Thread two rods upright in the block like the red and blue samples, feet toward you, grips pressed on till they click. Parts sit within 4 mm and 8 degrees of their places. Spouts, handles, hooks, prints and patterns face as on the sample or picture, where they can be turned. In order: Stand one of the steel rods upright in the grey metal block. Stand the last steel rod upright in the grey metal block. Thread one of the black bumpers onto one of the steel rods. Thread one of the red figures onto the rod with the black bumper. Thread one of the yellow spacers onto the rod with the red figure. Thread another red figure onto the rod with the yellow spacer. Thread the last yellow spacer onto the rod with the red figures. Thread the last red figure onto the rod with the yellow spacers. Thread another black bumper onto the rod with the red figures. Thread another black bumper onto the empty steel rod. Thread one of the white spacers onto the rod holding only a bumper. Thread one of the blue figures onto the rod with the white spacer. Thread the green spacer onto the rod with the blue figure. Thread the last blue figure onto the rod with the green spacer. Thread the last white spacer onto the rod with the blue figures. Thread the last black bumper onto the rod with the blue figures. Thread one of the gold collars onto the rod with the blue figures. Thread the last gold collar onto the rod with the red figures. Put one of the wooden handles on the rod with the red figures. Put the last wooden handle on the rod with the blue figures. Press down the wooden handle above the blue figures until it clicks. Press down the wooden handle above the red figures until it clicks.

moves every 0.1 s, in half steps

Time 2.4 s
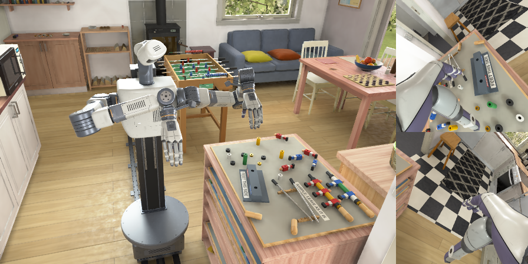C530 R480662492500600500526500403096t515488623i521606624m504606625r487607622l472604602e393632500 L562665571500600500474500597096t515512623i521394624m504394625r487393622l472396602e562672654

hold
hold
Li501500500r500511501l500502501
Li502500500m501500500r500542494l502524507
Li502500500m502500500r502563467l506554496
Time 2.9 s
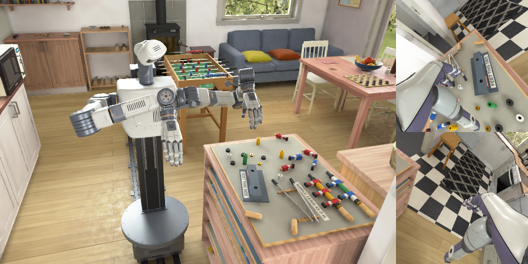C530 R480662492500600500526500403096t515488623i521606624m504606625r487607622l472604602e393632500 L562665571500600500474500597096t515512623i523395624m505394625r487425619l473413608e562672654

Lm502500500r503549448l507560468
Lr502521458l505536455
Ll501510466
Ll500499485
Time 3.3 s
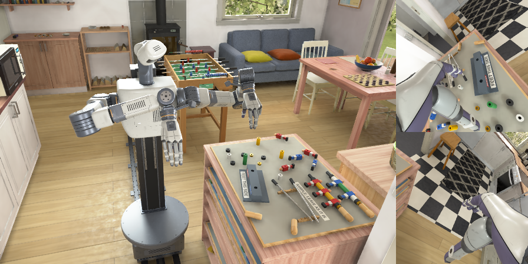C530 R479662492500600500526500403096t515488623i521606624m504606625r487607622l472604602e393632500 L562665571500600500474500597096t515512623i523394624m506394625r490461571l479462566e562672654

Lt500499500i500501500m500501500r500499495
R486498504e484492500 Lt500488501i500515501m500512500r500499496l501499497
R463492508e460476502
R435486512e436470505 Lt500486501i501512500m500512500l500500499
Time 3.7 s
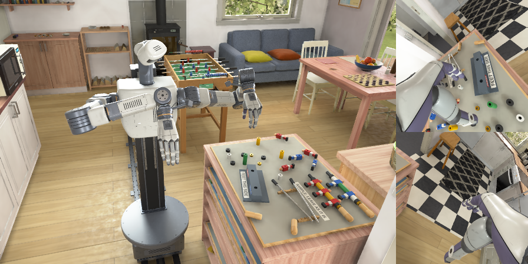C530 R474661493500600500526500403096t515488623i521606624m504606625r487607622l472604602e389630500 L563665571500600500474500597079t515501624i523409625m506405625r490460566l479461560e562672655

R412480516e416476507 Lt500488500i501511500m500512500
R398478520e400472514 Lt500487500i500512500m500512500
R395478522e396476521 Lt500488500i500512500m500512500
R395478522 Lt500489500i500512500m500512500
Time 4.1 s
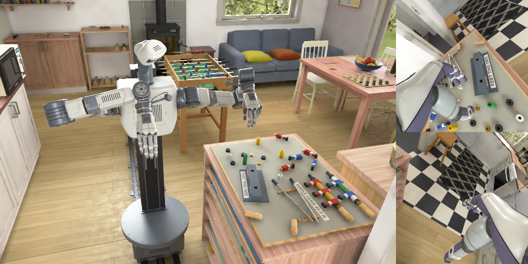C530 R453657497501600500526499403096t515488623i521606624m504606625r487607622l472604602e369625503 L562665571500600500474500597049t515486625i524423625m506420625r490460566l478461560e562672655

R395478522 Lt500490500i500512500m500512500
R394478520 Lt500491500i500505500m500512500
R394478520 Lt500492500i500505500m500505500
R395478522 Lt500497500m500504500
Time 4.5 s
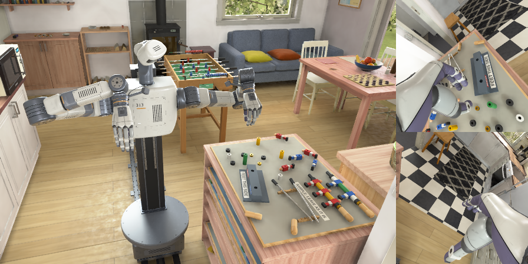C530 R430652502501600500526499403096t515488623i521606624m504606625r487607622l472604602e347626509 L562665571500600500474500597027t515475625i524433626m506432625r490460566l478461560e562672654

R396478521 Lt500500499i500501500m500501500
R396478521 Lt500493498i499504499m500505498r500500499l501500499
R394478520 Lt500499500i500501500m500501500r500500499l501500500
R396478521e414524575 Lt501493499i500504499m500503499r500500499l500500499
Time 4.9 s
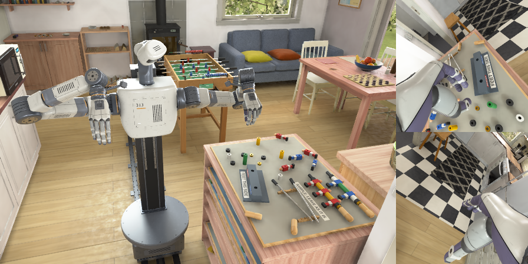C530 R407647506500600500526500403096t515488623i521606624m504606625r487607622l472604602e327631522 L562665571500600500474500597021t515472624i524435625m506435625r490460566l479461559e562672654

R401478520e422526577 Lt501487497i499506498m500506498r500500497l500500498
R419482516e440526565 Lt500502501i500498501m500498501r500500501l500500501
R442488511 Li500495501
R466494506 Lt499508502
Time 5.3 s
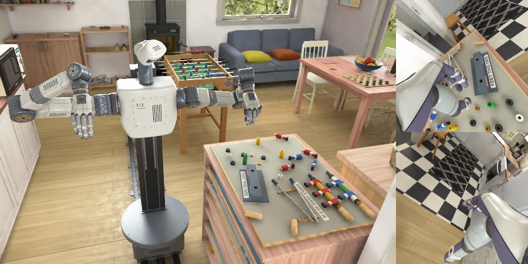C530 R392644509500600500526500403096t515488623i521606624m504606625r487607622l472604602e313637536 L562665571500600500474500597022t515471624i523434625m506434626r490460566l479461560e562672654

Lm500499500
hold
hold
hold
hold
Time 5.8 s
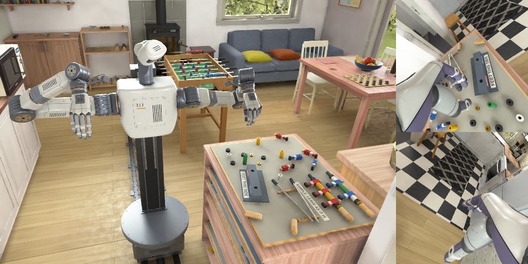C530 R391644509500600500526500403096t515488623i521606624m504606625r487607622l472604602e312637537 L562665571500600500474500597024t515472624i523433625m506434625r490460566l479461560e562672654

L504498500498498501500
L511496498496496500500
L518494499494494501500
L525492499491492501500e497514495
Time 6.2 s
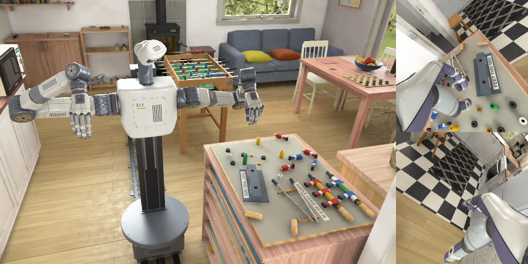C530 R391644509500600500526500403096t515488623i521606624m504606625r487607622l472604602e312637537 L565664571499600497471503596024t515472624i523433625m506434625r490460566l479461560e562673655

L533492497489488502500e498520492
L540490498488486503500e498520492
R500500500 L547488501486484504500e496522493
L554488501483480503500e495528491
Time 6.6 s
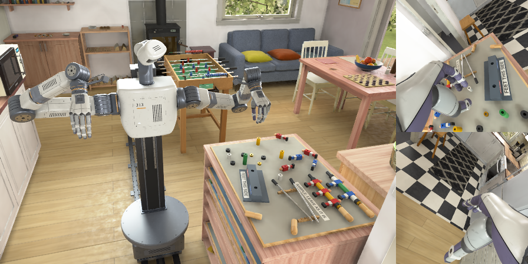C530 R391644509500600500526500403096t515488623i521606624m504606625r487607622l472604602e312637537 L574661570498599487461512591024t515472624i523433625m506434625r490460566l479461560e561677653

L559490503481478504500e495532487
L566492503480478505500e495534484
L572494505480476505500e495536480
L576498507479474508500e495538475
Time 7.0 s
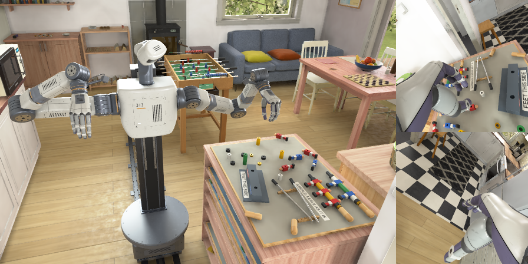C530 R391644509500600500526500403096t515488623i521606624m504606625r487607622l472604602e312637537 L589660571498596472445522580024t515472624i523433625m506434625r490460566l479461560e560685650

L581504509478472510500e495540471
L583512508478472510500e495542464
L584518505481472511500e497542458
L584524502480472514500e496540454
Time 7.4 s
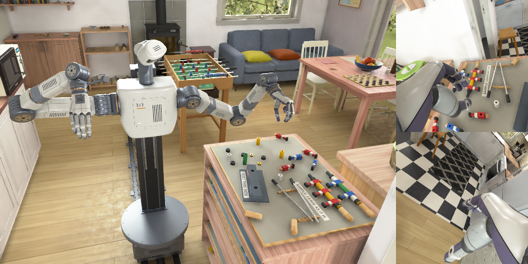C530 R391644509500600500526500403096t515488623i521606624m504606625r487607622l472604602e312637537 L607662571497590457428528563024t515472624i523433625m506434625r490460566l479461560e560693642

L584532498480472514500e495540447
L580540491483474514500e496538440
L577548481484476516500e497534430
L572552472485478518500e496530426
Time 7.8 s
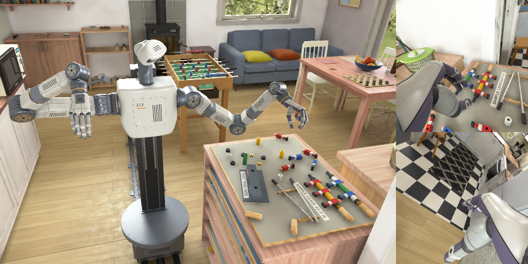C530 R391644509500600500526500403096t515488623i521606624m504606625r487607622l472604602e312637537 L624671568495583444414525545024t515472624i523433625m506434625r490460566l479461560e559701629

L565556460488480519500e496524421
L558556448490482519500e498518416
L550552434492484518500e497510411
L544552433494482517500e494508409
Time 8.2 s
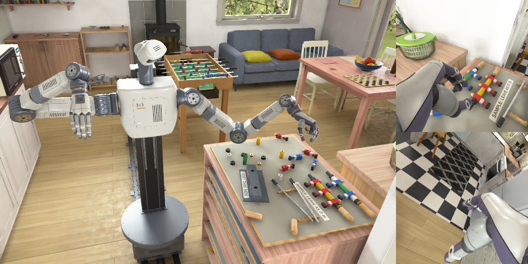C530 R391644509500600500526500403096t515488623i521606624m504606625r487607622l472604602e312637537 L636682556491577437407515532024t515472624i523433625m506434625r490460566l479461560e559705611

L544558456497470515500e483512411
L546566480500460516500e472516412
L540568489505456516500e468512412
L528568484507458517500e466506413
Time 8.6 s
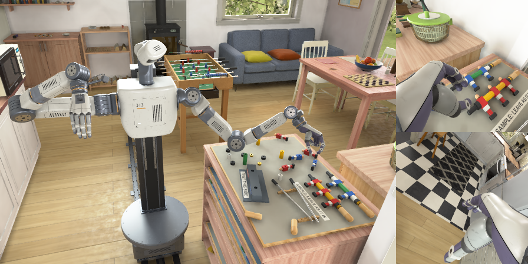C530 R391644509500600500526500403096t515488623i521606624m504606625r487607622l472604602e313637537 L645696551498577436400503506024t515472624i523433625m506434625r490460566l479461560e554707593

L516564475509462516500e464500410
L505558469511466515500e462492411
L497552463513468515500e462484414
L489542460514472513500e462478418
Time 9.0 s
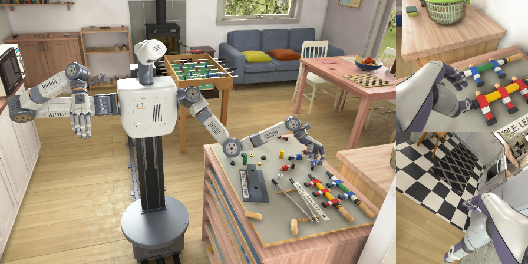C530 R391644509500600500526500403096t515488623i521606624m504606625r487607622l472604602e312637537 L646707545503581442402493484024t515472624i523433625m506434625r490460566l479461560e547705574

L481532455516476512500e460472419
L476522451517480509500e462466423
L473512449516484507500e463464429
L470504448517488506500e462460434
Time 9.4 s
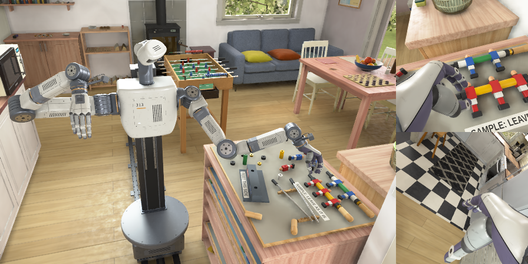C530 R391644509500600500526500403096t515488623i521606624m504606625r487607622l472604602e312637537 L642712535505587451406488469024t515472624i523433625m506434625r490460566l479461560e539698557

L465500447522496506500e465456439
L462496446526504506500e466456446
L461492444528508505500e468456452
L462484446524510502500e469456458
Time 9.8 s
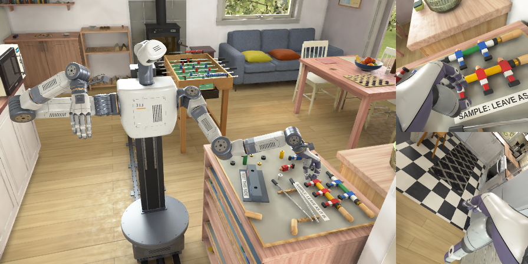C530 R391644509500600500526500403096t515488623i521606624m504606625r487607622l472604602e313637537 L633711522501595470406491468024t515472624i523433625m506434625r490460566l479461560e531689545

L464478449523512500500e469456462
L465476456522512499500e472462468
L469472462520510498500e475464473
L472470463518508499500e477464476
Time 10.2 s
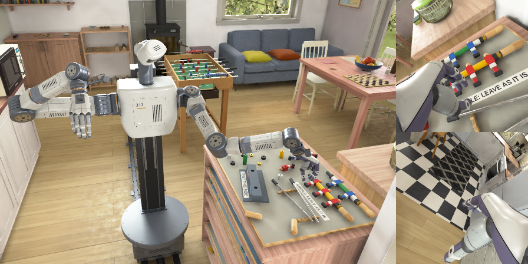C530 R391644509500600500526500403096t515488623i521606624m504606625r487607622l472604602e312637537 L625706514500599485403496475024t515472624i523433625m506434625r490460566l479461560e525680538

L478472469515508498500e482468480
L480476473514508496500e481474483
L480480477515512498500e486478487
L481486479514514501500e492482491
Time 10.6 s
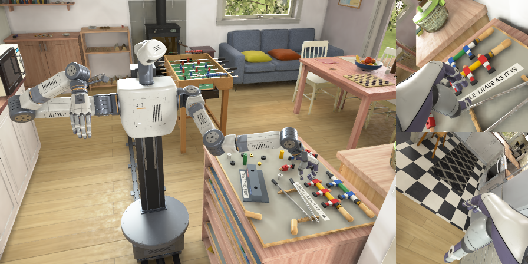C530 R391644509500600500526500403096t515488623i521606624m504606625r487607622l472604602e312637537 L621701509501600495402500481024t515472624i523433625m506434625r490460566l479461560e521674534

L487490485510510501500e494488494
L493496492505506501500e498492497
L498500497503504501500
L500500500
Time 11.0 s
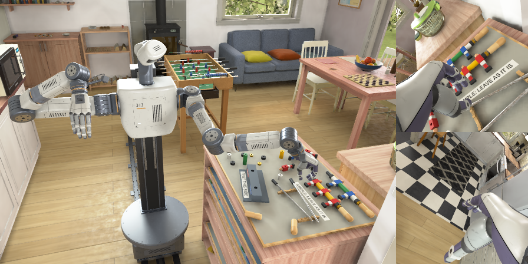C530 R391644509500600500526500403096t515488623i521606624m504606625r487607622l472604602e312637537 L619700507500600500401500486024t515472624i523433625m506434625r490460566l479461560e520672534

hold
hold
L499518498
L499538498
L501554497
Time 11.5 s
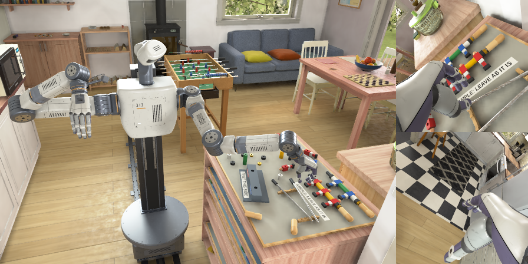C530 R391644509500600500526500403096t515488623i521606624m504606625r487607622l472604602e312637537 L619704507500600500401500486024t515472624i523433625m506434625r490460566l479461560e520674534

L502558499
L501552502
L500536500500498500500
L500518500
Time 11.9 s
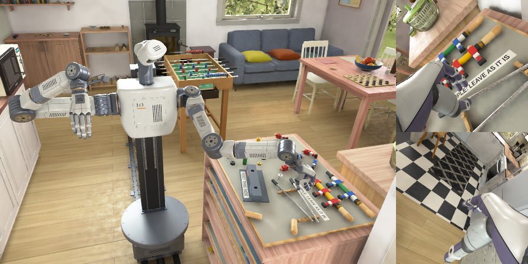C530 R391644509500600500526500403096t515488623i521606624m504606625r487607622l472604602e312637537 L619715507500600500401500486024t515472624i523433625m506434625r490460566l479461560e520680536

L500506500
hold
hold
L498518501500502500500
L498536504
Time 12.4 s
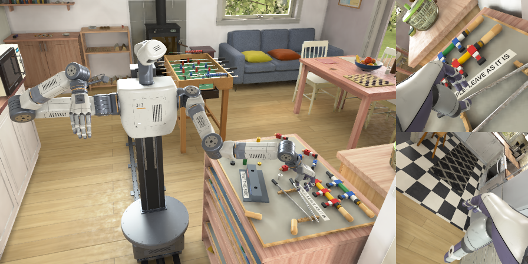C530 R391644509500600500526500403096t515488623i521606624m504606625r487607622l472604602e312637537 L620715507500600500401500486024t515472624i523433625m506434625r490460566l479461560e520681536

L499544503500502500500
L501540502
L500534500
L500528500
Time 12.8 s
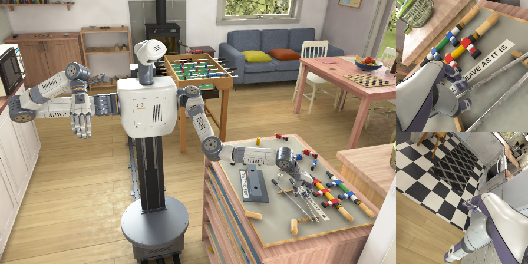C530 R391644509500600500526500403096t515488623i521606624m504606625r487607622l472604602e312637537 L619725507500600500401500487024t515472624i523433625m506434625r490460566l479461560e519685538

L500516500
hold
L500508500
hold
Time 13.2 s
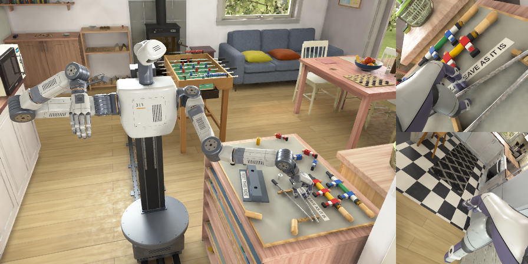C530 R391644509500600500526500403096t515488623i521606624m504606625r487607622l472604602e312637537 L619726507500600500401500487024t515472624i523433625m506434625r490460566l479461560e520686538

Lt500501500
hold
L500504500
L500496500
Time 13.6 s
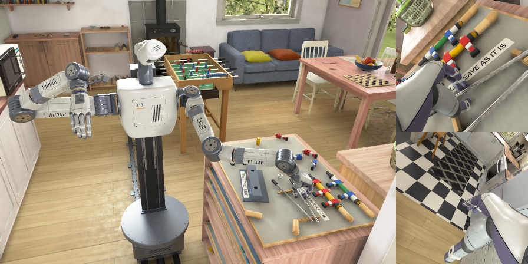C530 R391644509500600500526500403096t515488623i521606624m504606625r487607622l472604602e312637537 L619726507500600500401500487024t515472624i523434625m506434625r490460566l479461560e520686538

L500492500t500496500i500504500m500505500
hold
Lt500496500i500504500m500505500
Lt500496500i500504500m500505500
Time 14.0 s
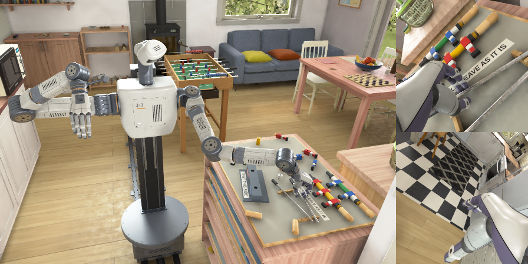C530 R391644509500600500526500403096t515488623i521606624m504606625r487607622l472604602e312637537 L619725507500600500401500487016t515469624i523437625m506439625r490460566l479461560e519685538

Li500504500m500505500
Lt500496500i500505500m500505500
Lt500496500i500505500m500505500
Lt500496500i500505500m500505500
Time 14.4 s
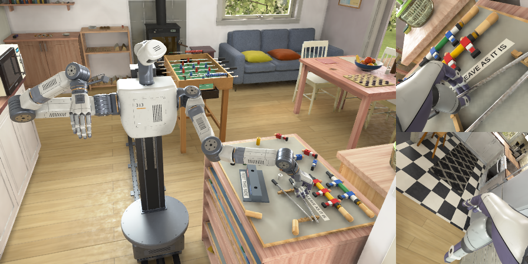C530 R391644509500600500526500403096t515488623i521606624m504606625r487607622l472604602e312637537 L619725507500600500401500487006t515465624i523443625m506445626r490460566l479461560e519685538

Lt500501500i500505500m500501500
Li500505500m500500499
Lt500494498i500501499m500503498r500500499l500500499
Lt501487496i499502498m500506497r500500497l500500498
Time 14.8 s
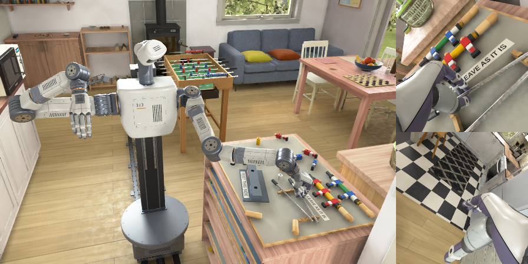C530 R391644509500600500526500403096t515488623i521606624m504606625r487607622l472604602e312637537 L619725507500600500401500487004t515466624i524447626m506446625r490460566l479461560e519685538

Lt501484495i499504497m500507497l501500497
Lt501487496r500500497
Lt500494498i499505498r500500497l501499497
Lt500494498i499503499r500500497
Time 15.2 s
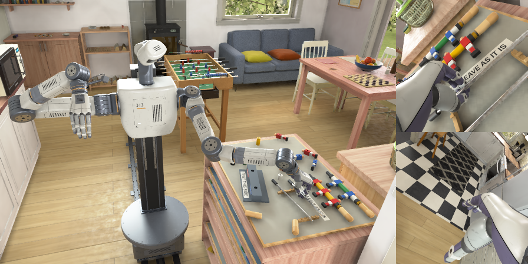C530 R391644509500600500526500403096t515488623i521606624m504606625r487607622l472604602e312637537 L619725507500600500401500487000t516457622i524448624m507450624r490460562l479461556e519686538

Lr500500497l500500498
Lt499504501i500498501m500499501r500500505l500501504
Lt500499500i499500500m499501500r500500504l500500503
L500492500t500494498i499503499m499504498r500499500l500499500
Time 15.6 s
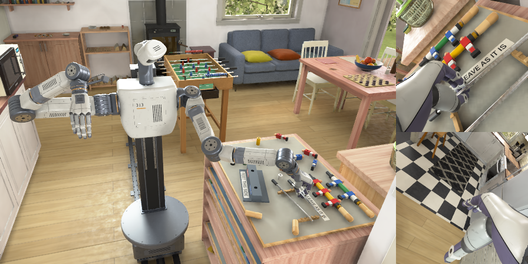C530 R391644509500600500526500403096t515488623i521606624m504606625r487607622l472604602e312637537 L619725507500600500401500487000t515459623i523447625m506449625r490460564l479461558e519686538

L500476500t501491497i499504498r500500497e498484492
L500462500r500500497l501499498e498476489
L498452501t500494498i500503499r500500497l501499498
L498454501t501493498l500499498
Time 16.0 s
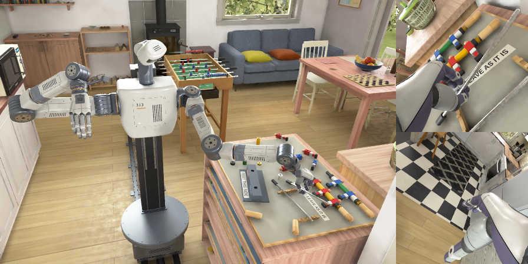C530 R391644509500600500526500403096t515488623i521606624m504606625r487607622l472604602e312637537 L619719507500600500401500487000t516457623i523447624m506450624r490460561l479459555e519682536

L500460500m500504498r500500497l500500498
L500474500i499504499r500499497l500500498
Lt500493497m500505498l500499498
L500496500l500499498
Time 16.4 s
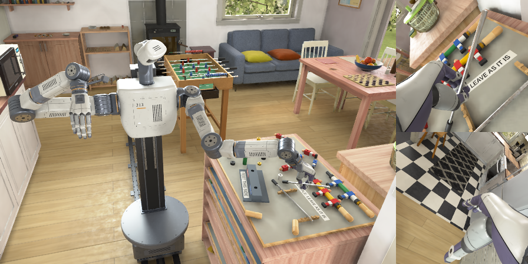C530 R391644509500600500526500403096t515488623i521606624m504606625r487607622l472604602e312637537 L619713507500600500401500487000t516457623i523448625m506450624r490459557l478459552e519679535

Lt500492497r499499499
Li499504498
L500504496r500499499
L498514489500496500500r500498499
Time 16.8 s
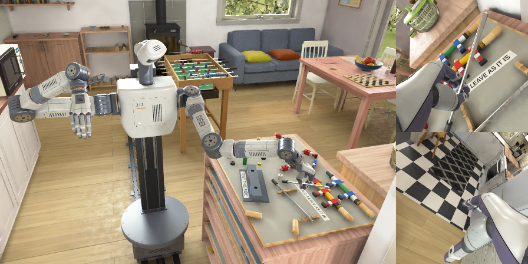C530 R391644509500600500526500403096t515488623i521606624m504606625r487607622l472604602e312637537 L619713507500600500401500487000t516457623i523448624m507450624r490458556l478458551e519679535

L496524486500494500500
L495526484500494500500
L495528484500494500500
L494526485500492500500
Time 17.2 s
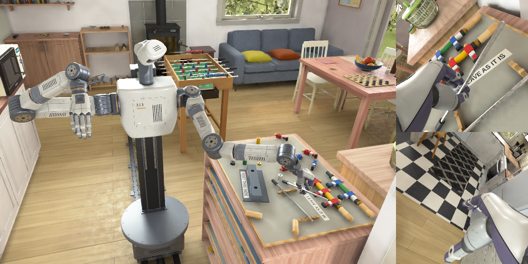C530 R391644509500600500526500403096t515488623i521606624m504606625r487607622l472604602e312637537 L618718504500600500402500483000t516457623i523448624m507450624r490457556l478458551e520681536

L493526488500492500500
L495524491500494500500
L496522493500496500500
L496520493500496500500
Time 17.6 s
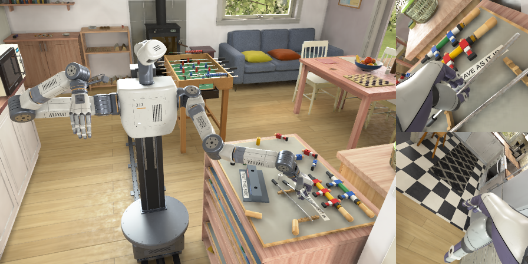C530 R391644509500600500526500403096t515488623i521606624m504606625r487607622l472604602e312637537 L617724501499600500402500478000t516457623i523448624m507450624r490457556l478458551e521682537

L497516495500496500500t500496499i500502500m499503499
Lt500499500i500501500m500501500
Lt500507500i500494500m500490500r500501502l500501501
Lt499511501i501489501m500487501r500504504l500500503
